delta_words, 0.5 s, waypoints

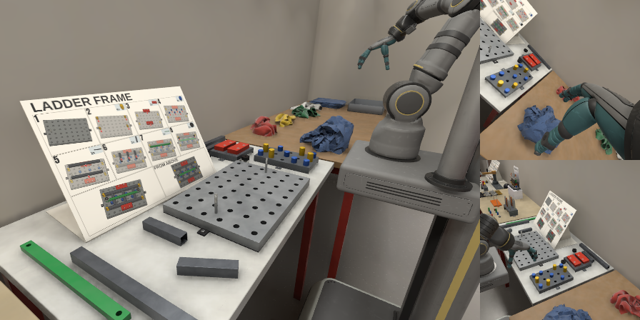R 529 20 1082, 0 100 0, -86 0 51, 81, tips 13 -10 103, 20 89 104, 5 90 105. Base. Camera 388, 1 37 93, 100 -3 0

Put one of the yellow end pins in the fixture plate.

R up 1 near 2 tipaway 0 B506490504
